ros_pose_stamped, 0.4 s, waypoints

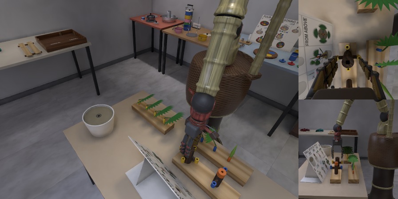R 435 353 157, -1 -1 -100, -94 -34 1, 73. Camera 797 706 827, -30 -71 -64, -92 39 0
pose: {position: {x: 0.4353, y: 0.3535, z: 0.1570}, orientation: {x: 0.818, y: -0.576, z: -0.001, w: 0.004}}
gripper: {position: 0.0731}

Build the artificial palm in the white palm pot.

pose: {position: {x: 0.4363, y: 0.3541, z: 0.1374}, orientation: {x: 0.818, y: -0.576, z: 0.000, w: 0.000}}
gripper: {position: 0.0624}
